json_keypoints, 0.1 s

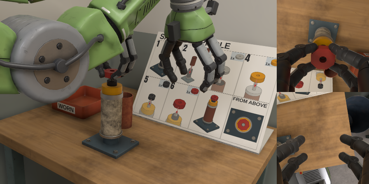R 537 -356 1096, 29 -10 -95, -33 -95 0, 60, tips 18 -38 147, 18 38 147, -18 38 147, -18 -38 147. L 571 -142 1063, 0 0 -100, 4 100 0, 17, tips 19 17 145, 18 -17 145, -18 -17 145, -18 18 145. Camera -69 -513 1268, 86 40 -32, 43 -90 5
{"right": {"points": [501.5, -344.5, 1210.4, 549.7, -318.6, 1096.5, 523.9, -393.8, 1096.2], "thumb": [18.4, -37.9, 146.7], "index": [18.4, 37.6, 146.7], "middle": [-18.4, 37.6, 146.7], "ring": [-18.4, -37.6, 146.7]}, "left": {"points": [571.8, -142.0, 1182.9, 572.2, -123.1, 1062.9, 570.8, -160.4, 1062.8], "thumb": [19.0, 16.5, 144.7], "index": [18.4, -16.7, 144.6], "middle": [-18.4, -17.5, 144.8], "ring": [-18.4, 17.6, 145.0]}}

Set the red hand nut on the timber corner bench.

{"right": {"points": [501.1, -344.5, 1210.6, 549.3, -318.5, 1096.6, 523.5, -393.8, 1096.3], "thumb": [18.4, -37.7, 146.8], "index": [18.4, 38.0, 146.8], "middle": [-18.4, 38.0, 146.8], "ring": [-18.4, -38.0, 146.8]}, "left": {"points": [572.7, -141.4, 1184.9, 567.3, -131.3, 1064.9, 576.8, -151.7, 1064.8], "thumb": [18.1, -1.8, 135.8], "index": [18.4, 11.0, 130.6], "middle": [-18.4, 12.4, 129.8], "ring": [-18.4, -12.4, 129.5]}}
